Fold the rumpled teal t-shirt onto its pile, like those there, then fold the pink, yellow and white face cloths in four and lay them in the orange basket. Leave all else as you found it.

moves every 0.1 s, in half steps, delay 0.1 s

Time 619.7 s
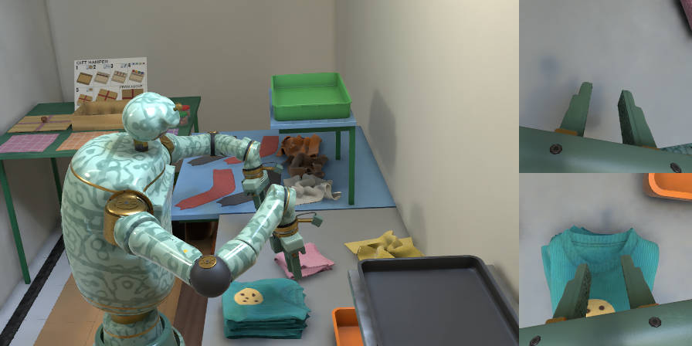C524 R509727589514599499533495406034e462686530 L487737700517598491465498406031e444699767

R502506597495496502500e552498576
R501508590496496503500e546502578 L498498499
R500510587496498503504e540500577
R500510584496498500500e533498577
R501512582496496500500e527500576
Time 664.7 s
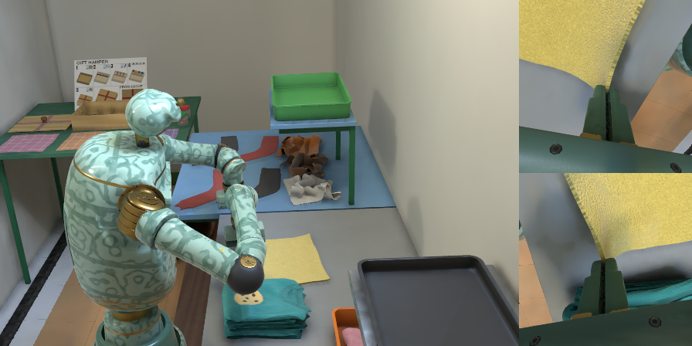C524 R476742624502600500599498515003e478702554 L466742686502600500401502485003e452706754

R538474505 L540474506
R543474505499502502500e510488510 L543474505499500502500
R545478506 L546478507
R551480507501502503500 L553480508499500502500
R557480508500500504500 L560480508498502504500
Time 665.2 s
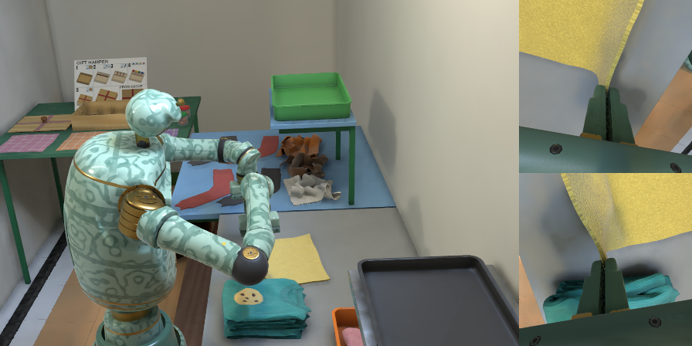C524 R487735626500600500599500515003e481698556 L478735688500600500401500485003e455700753

R560484508500500504500 L564484508500502504500
R561488508 L563490509500502504500
R560496508501502503500 L561496508
R555504507500502504500e508510527 L557504508499500502500
R551512507e506516531 L553512508500500504500
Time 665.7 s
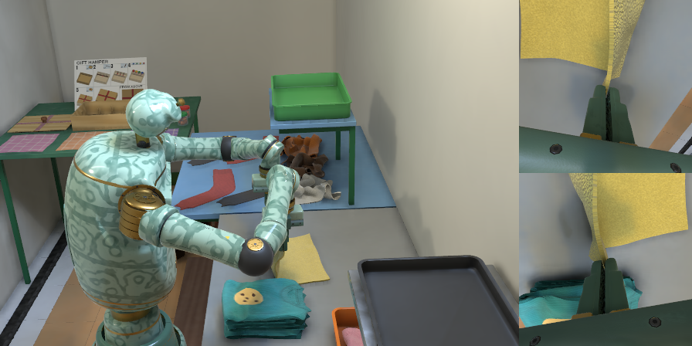C524 R505732628495600500599505514003e485696563 L496732690496600499401496486003e460698747

R549518506498502504500e506518531 L551518507
R545520506 L547520505499500502500
R543522505500500504500 L545524506500502504500
R541524504 L540526506
R538528505500500504500 L536528506501500503500
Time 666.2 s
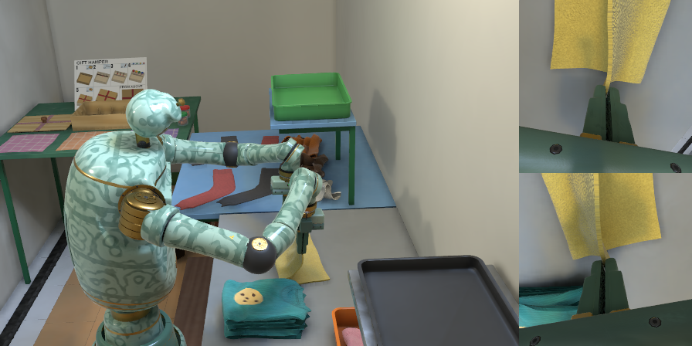C524 R516737630491600499599509513003e486699570 L508737692491600499401491487003e463700740

R534532505 L534530505501500503500
R532532504499502502500 L534532505498500504500
R529534502498502504500 L529536505498500504500
R525534504 L525534504501500503500
R520534504499500502500 L520534504
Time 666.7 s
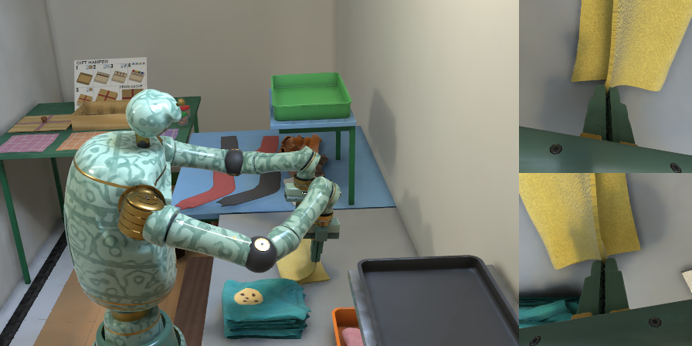C524 R526745631487599498598513512003e486703578 L518745693487599498402487487003e465704731

R520532502 L517532502
R517530502 L515530501
R512528502501500498500e492522519 L513528500
R506516501 L507518499
L502504501
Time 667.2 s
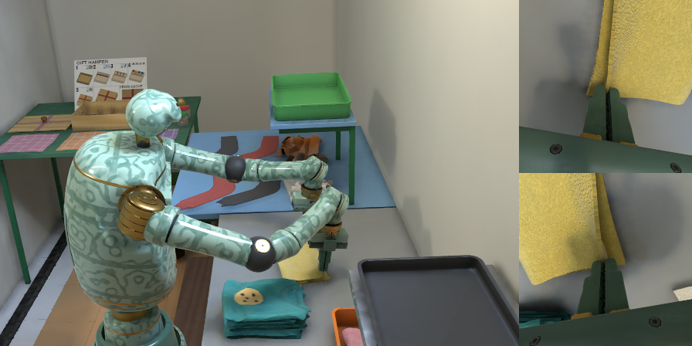C524 R531753632486599498598514512003e485708585 L523754694486599498402486487003e466707725

R498500499
R498500499
hold
R500500500 L498500499
R500506500 L498506499
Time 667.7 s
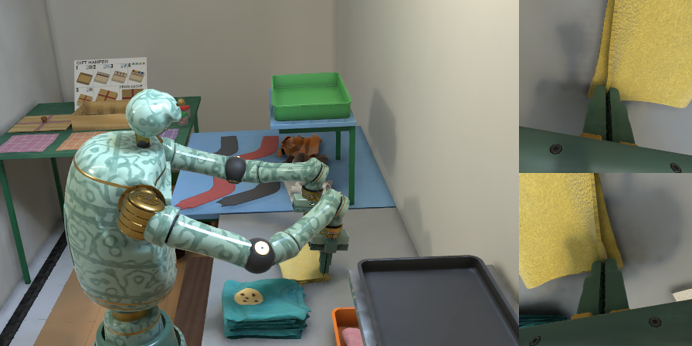C524 R531754632486599498598514513003e485709585 L523754694487599498402486487003e465708724

R498512499500500500510 L500512500500502500510
R498510499500500500508 L500510500500502500509
R500502500 L498504499500500500500
hold
hold
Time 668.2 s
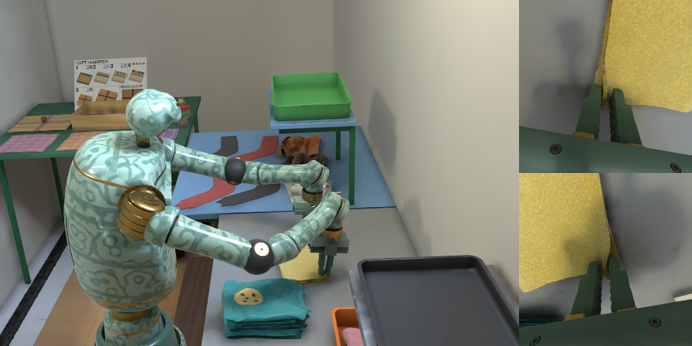C524 R531756632486599498598514513011e485710585 L523756694486599498402486487012e465709724

L500498500
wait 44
R498498499500500500511 L497498501500500500511
R500496500 L500496500
L500496500
hold
hold
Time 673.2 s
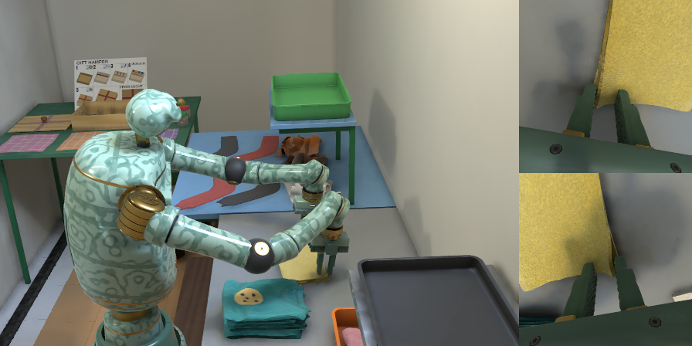C524 R531756632486599498598514513022e485709586 L523756694486599498402486487023e465708724

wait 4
R498496499 L498498499
hold
R498498499
hold
hold
R506478501499500497503 L507478499499500497503
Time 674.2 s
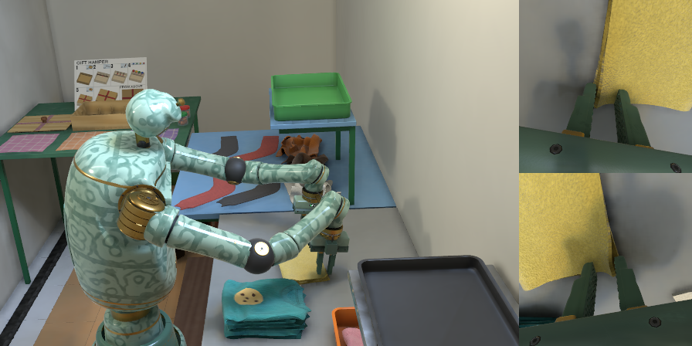C524 R531756632486599498598514513022e485709585 L523756694486599498402486487023e465708724

R512458502500500496506 L515460501500500496505
R513456500500500496500 L512456502500500496500
R509466500500502496500 L508464502500500496500
R502476501502514496500 L502470505501494494500
R497482501502526496500 L492474507500488491500
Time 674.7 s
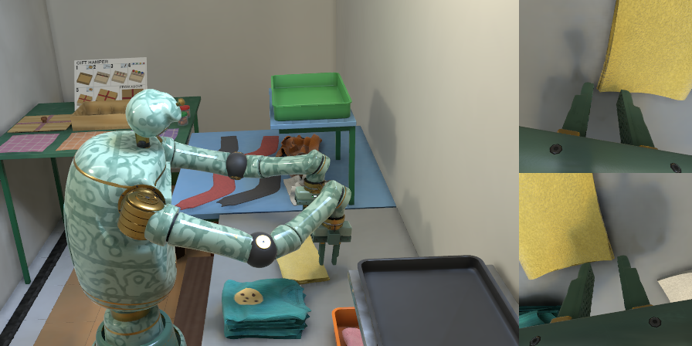C524 R534747632490599498599510511028e487705585 L526747695490600498401490487028e467704724

R492488498501532498500 L480476512501486489500e483514543
R489488499501534498503 L471476516501488489500
R486490497501534498500 L464480519501488489500
R484490496502534496500 L457482520499486490500
R484492496502532496500 L454484522499486490500
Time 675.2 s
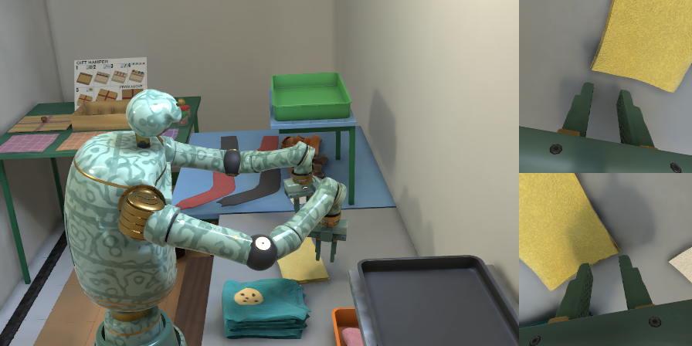C524 R532744632493600502598507481031e487703580 L520741699501600499403501475028e463706736

R484494496501532498500 L450486525500486491500
R484496496501534498500 L451492523500486491500
R484498496503534499503 L454494522500488491500
R484500496502534501500e493504483 L454498522500490496500
R486500497502534501500 L454500522499490502500
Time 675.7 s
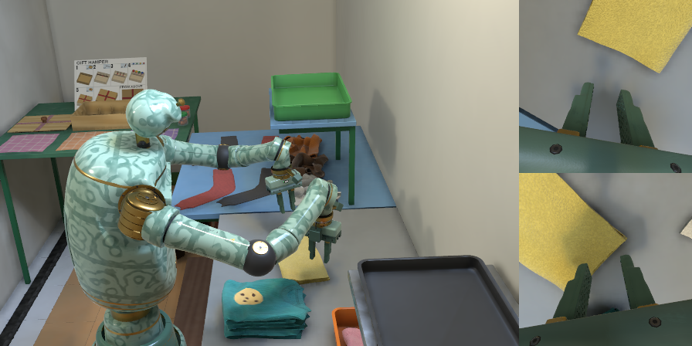C524 R528743630497600505587505451034e486703573 L507738705511599500407511464028e454706752

R486502497501534503500 L454500522498490504500
R486504497503534504500 L454500522498492504500
R486504497503534504500 L454500522501492503500e471498532
R487506495501534503500 L454500522501492503500
R487508495501534503500 L451500523498490504500
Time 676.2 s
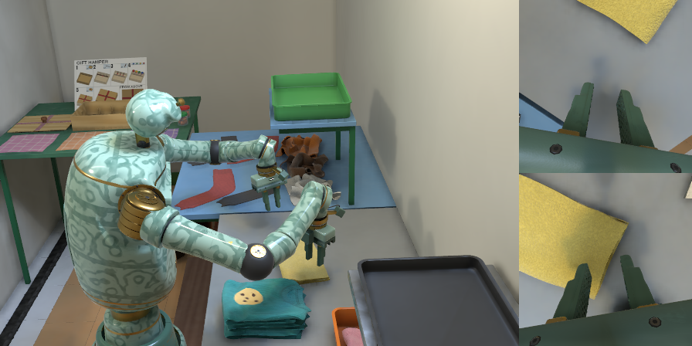C524 R524745630497600507567508426034e484703568 L494738711510599500411509456028e446705762

R486510497503534504500 L450498525498490504500
R486514497503534504500 L448498524499492502500
R488514498501534503503 L448500524499492502500
R486514497501534503500 L449500527499492502500
R486516497502534501500 L447500526499492502500
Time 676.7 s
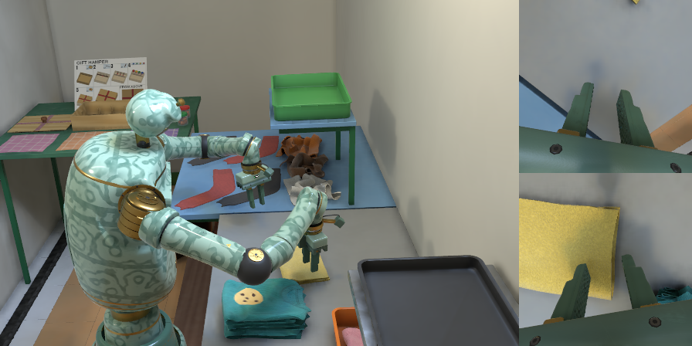C524 R521748629497600509540510409037e483704564 L481738717509600500415507449028e435703771

R486518497502534501500e489516487 L445498525499490502500e452492529
R489518496503532504500 L448500524500492504500
R493512496501520503500 L468500517501496503500
hold
hold
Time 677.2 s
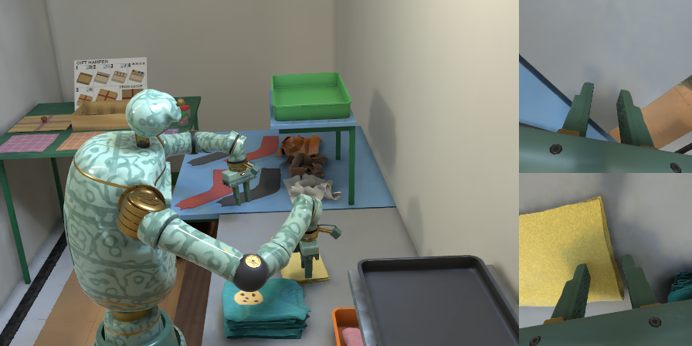C524 R518752628498599511516511402037e481706561 L470738723508600500418507444028e424700778

R500498500500500500500
R499500502
R497510505
R495520509
R496522507
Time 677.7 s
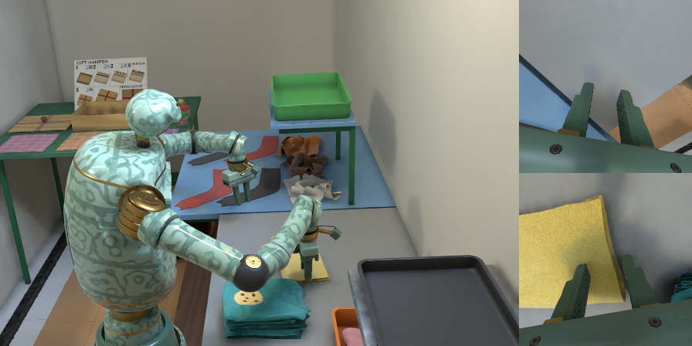C524 R518754629498599511516511402037e481707562 L470738723507600500418506444028e424700778

R497520505
R499518502
R500516500
R500512500
R498510499
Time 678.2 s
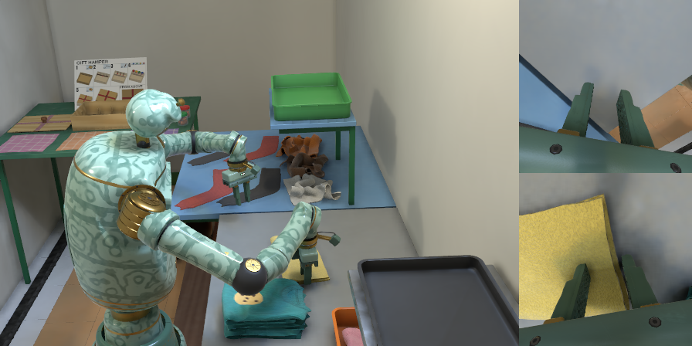C524 R517759630498599511516511402037e480710563 L470738723507600500418506444028e424700778

R498506499
hold
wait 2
R498502504500500500493
R498502508500500500487
R498502508
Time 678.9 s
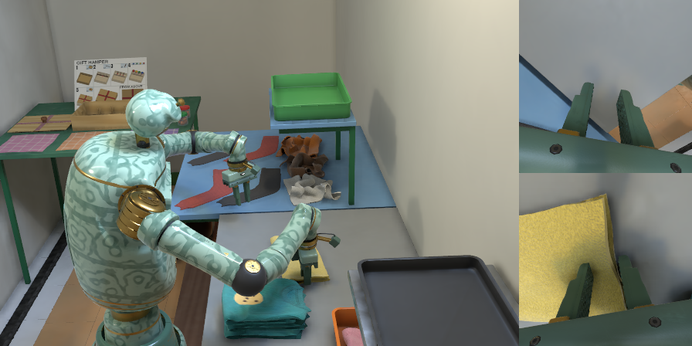C524 R517760630498599511516511402025e479711563 L470738722507600500418506444028e424700778

R497504505500500500492
R497504505
R497504505500500500493
R499504506
R500506504499500502495
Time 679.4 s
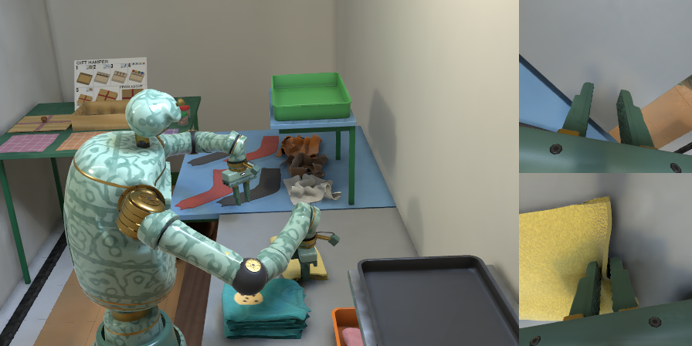C524 R517760632499599512516512402012e480711564 L470738723507600500418506444028e424700778

R498506504
R499508502498500499500
hold
hold
R497508501
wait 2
